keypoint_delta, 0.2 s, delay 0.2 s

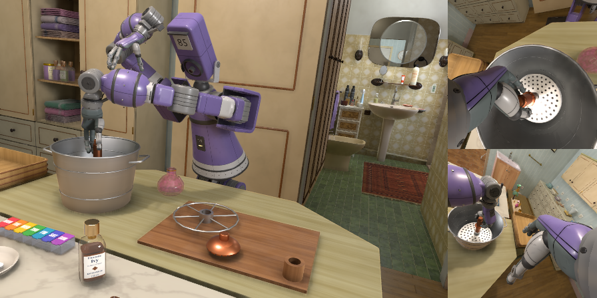R -370 60 1360, 0 100 0, -81 0 -59, 96, tips 15 -12 123, 21 106 124, 4 106 125, -13 107 122. L -393 319 1102, 21 89 -41, 39 -46 -80, 39, tips 15 -20 124, 21 -74 125, 4 -74 125, -12 -74 122. Base. Camera 505, 2 25 97, 100 -9 0

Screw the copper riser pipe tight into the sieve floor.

R500500500t500500500 L468500458583502624533498544t500500500i500500500m500500501r500500500 B500500500
